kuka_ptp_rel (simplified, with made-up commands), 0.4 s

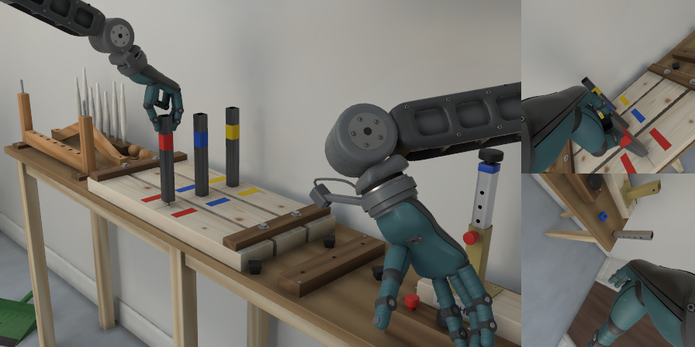R joints 0 44 -121 121 13 -104 154, -235 -244 196, -76 -10 -64, 45 -79 -41, 96, tips 15 -12 123, 21 106 124, 4 106 125, -13 107 122. L joints -14 76 -26 115 63 -26 -9, 374 332 229, -1 1 -100, -77 63 2, 12, tips 20 -31 124, 26 -64 126, 5 -51 121, -10 -43 56. Torso joints 610. Base. Camera -816 -217 565, 91 25 -33, 27 -96 1

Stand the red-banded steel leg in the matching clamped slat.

R: PTP_REL {A1 -0.03, A2 -0.09, A3 0.02, A4 -0.07, A5 0.03, A6 0.00, A7 0.00}
L: PTP_REL {A1 5.91, A2 -0.79, A3 -3.33, A4 -3.61, A5 19.04, A6 -5.40, A7 -26.88}
L: GRIP(0.0)
L: SET_thumb({thumb_x -1.8, thumb_y 0.8, thumb_z 0.4})
L: SET_index({index_x -0.2, index_y 1.4, index_z -0.8})
L: SET_middle({middle_x 1.0, middle_y -1.1, middle_z 1.0})
L: SET_ring({ring_x 0.0, ring_y 0.0, ring_z -1.1})
